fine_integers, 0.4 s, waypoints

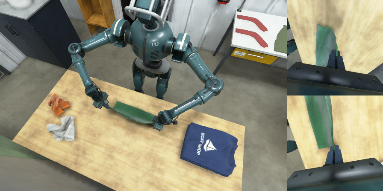R 494 -164 987, 1 24 -97, 100 0 1, 3. L 492 210 991, -1 -25 -97, 100 0 -1, 3. Base. Camera 772 259 1936, -43 -19 -88, -36 93 -3
49377,-16450,98745,-20911,-20969,-2626,314,49213,21042,99142,20899,20958,-2699,303,0,0,0

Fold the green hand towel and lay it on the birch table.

52087,-16422,95621,-20943,-20969,-2673,29,51949,21036,96135,20865,20966,-2662,0,0,3,0
